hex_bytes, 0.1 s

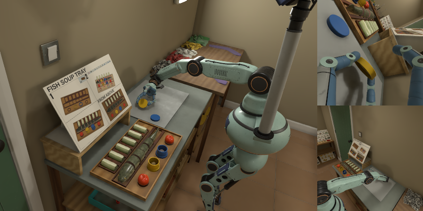R 4 815 1239, -27 21 -94, -86 -49 14, 75, tips 0 -31 147, 50 29 147, -40 26 148. Base. Camera 885, 6 56 83, 99 -11 0

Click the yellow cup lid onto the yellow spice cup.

7E97F380580080080093C800800800800800800800800800800800800
